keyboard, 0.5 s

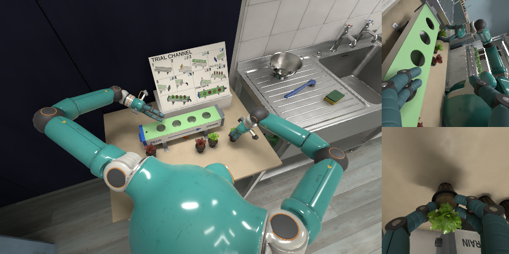R 223 859 574, -22 95 24, -76 -1 -65, 30, tips 0 -23 145, 12 24 147, -12 24 146. L -163 716 584, 87 40 -27, 22 -83 -50, 83, tips 0 51 146, 12 -49 147, -12 -49 147. Base. Camera 933, -2 81 59, 100 2 0

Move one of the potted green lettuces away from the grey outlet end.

R> a55 r41 s66 k3 q5 l3 x15 thumb 0 -1 1
